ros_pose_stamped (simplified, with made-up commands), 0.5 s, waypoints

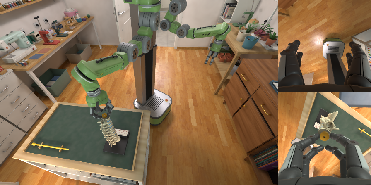R 217 -788 353, 0 0 -100, -51 -86 0, 26, tips 18 -20 147, 18 21 147, -18 9 143, -18 -10 143. L 468 195 240, 0 0 -100, 0 -100 0, 126, tips 18 74 147, 18 -74 147, -18 -74 147, -18 74 147. Base. Camera 612 -943 877, -46 51 -72, 78 63 -6
right_pose: {position: {x: 0.2167, y: -0.7878, z: 0.3525}, orientation: {x: -0.964, y: 0.264, z: 0.002, w: 0.002}}
right_gripper: {position: 0.0256}
right_thumb: {thumb_x: 0.0183, thumb_y: -0.0204, thumb_z: 0.1470}
right_index: {index_x: 0.0184, index_y: 0.0212, index_z: 0.1466}
right_middle: {middle_x: -0.0184, middle_y: 0.0091, middle_z: 0.1431}
right_ring: {ring_x: -0.0184, ring_y: -0.0098, ring_z: 0.1430}
left_pose: {position: {x: 0.4685, y: 0.1946, z: 0.2400}, orientation: {x: -1.000, y: 0.000, z: 0.000, w: 0.000}}
left_gripper: {position: 0.1261}
left_thumb: {thumb_x: 0.0184, thumb_y: 0.0740, thumb_z: 0.1466}
left_index: {index_x: 0.0184, index_y: -0.0741, index_z: 0.1465}
left_middle: {middle_x: -0.0184, middle_y: -0.0741, middle_z: 0.1465}
left_ring: {ring_x: -0.0184, ring_y: 0.0741, ring_z: 0.1465}
base: {forward: 0.0000, left: 0.0000, turn_left: 0.000}

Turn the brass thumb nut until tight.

right_pose: {position: {x: 0.2178, y: -0.8063, z: 0.3518}, orientation: {x: -0.959, y: -0.284, z: 0.001, w: 0.002}}
right_gripper: {position: 0.0286}
right_thumb: {thumb_x: 0.0183, thumb_y: -0.0226, thumb_z: 0.1471}
right_index: {index_x: 0.0184, index_y: 0.0223, index_z: 0.1461}
right_middle: {middle_x: -0.0184, middle_y: 0.0206, middle_z: 0.1465}
right_ring: {ring_x: -0.0184, ring_y: -0.0205, ring_z: 0.1463}
left_pose: {position: {x: 0.4686, y: 0.1951, z: 0.2400}, orientation: {x: -1.000, y: 0.000, z: 0.000, w: 0.001}}
base: {forward: -0.0001, left: -0.0002, turn_left: 0.000}
